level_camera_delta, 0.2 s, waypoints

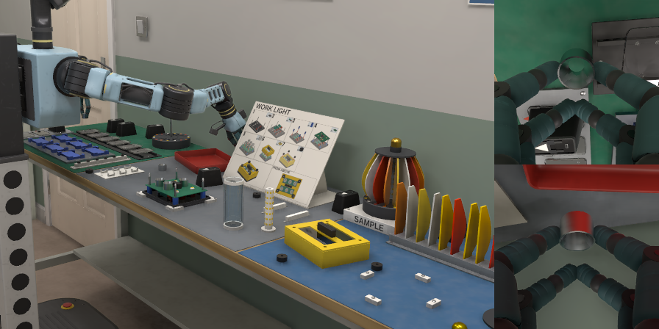R 3 529 2210, 42 88 22, -48 0 88, 22, tips 19 -19 130, 19 20 131, -19 6 127, -19 -6 127. L -701 529 2727, -1 100 0, 58 1 -81, 22, tips 19 19 130, 19 -20 131, -19 -7 127, -19 5 127. Base. Camera 604, 1 26 97, 100 -2 0

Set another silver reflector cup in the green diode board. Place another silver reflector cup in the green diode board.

R439467478500497500485t500512495i500480492m500493497r500507497 L534458445499519500485t500488496i500519493m500509496r500492496 B500500500
